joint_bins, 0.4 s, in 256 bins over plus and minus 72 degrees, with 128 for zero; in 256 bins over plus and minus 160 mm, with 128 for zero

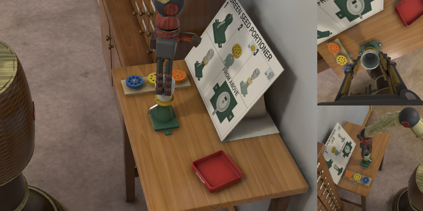R joints 4 33 10 104 0 32 -164, 599 -40 157, 0 0 -100, -35 -94 0, 57. Torso joints 252. Camera 325 -1139 1122, 17 71 -68, 98 -20 3

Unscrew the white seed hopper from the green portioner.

128 127 129 128 127 128 147 129 128
